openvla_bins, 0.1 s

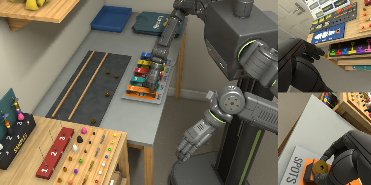R 80 -15 1624, 4 74 67, -49 60 -63, 11, tips 9 21 104, 14 53 104, 6 37 56, -8 34 51, -17 33 46. L 162 170 937, 2 74 67, 91 -29 29, 81, tips 13 10 103, 18 -89 104, 3 -90 105, -11 -90 102, -24 -88 86. Base. Camera 1963, -2 -74 -67

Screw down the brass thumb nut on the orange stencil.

127 127 128 128 151 149 0 129 128 127 128 129 129 128 128 128 128 128 128 128 129 127 128 128 128 128 128 128 255 128 128 128 128 128 128 128 128 128 128 128 128 128 128 128 128 128 128
